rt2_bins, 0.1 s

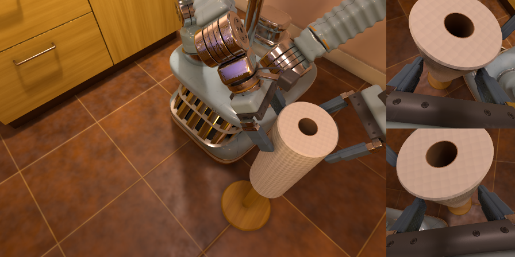R 298 328 594, -22 60 -77, 94 33 -1, 94. L 237 410 595, 52 -43 -74, -61 -79 3, 94. Camera 601 405 1018, -35 -39 -85, -74 67 0

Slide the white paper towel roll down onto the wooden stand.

0 128 128 125 127 127 128 0 128 128 125 127 128 128 0
